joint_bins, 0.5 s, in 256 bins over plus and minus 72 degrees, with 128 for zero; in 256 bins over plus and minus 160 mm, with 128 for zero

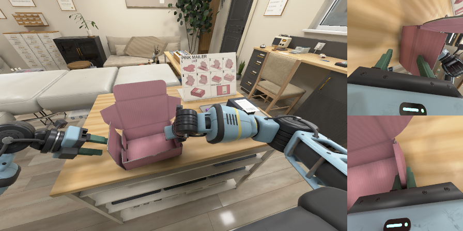R joints 101 34 -80 112 -133 84 -107, 555 -109 27, 50 6 -86, 7 -100 -3, 9. L joints 71 45 -31 110 -91 79 -134, 514 171 91, 16 -69 -70, -4 -72 70, 66. Torso joints 368. Base. Head -14 41. Camera 210 -20 458, 74 -18 -65, -24 -97 0

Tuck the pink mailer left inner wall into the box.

128 128 128 128 128 128 128 0 147 111 105 130 100 142 153 130 128 128 128 128 128 128
